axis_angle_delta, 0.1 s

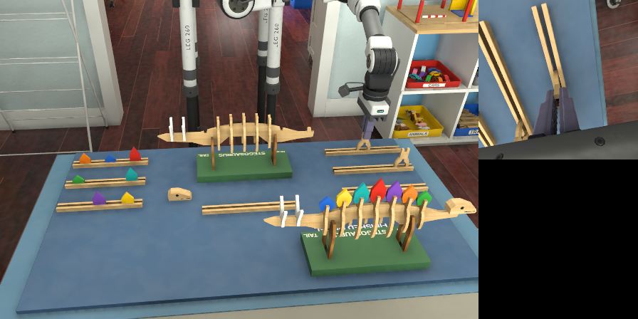R 566 360 80, 0 0 -100, -100 0 0, 5. Base. Camera 1569 -99 739, -81 7 -59, 8 100 1

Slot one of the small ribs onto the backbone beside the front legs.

position: 0.0 0.0 0.2; gripper: 0.0
base: 0.0 0.0 0.0
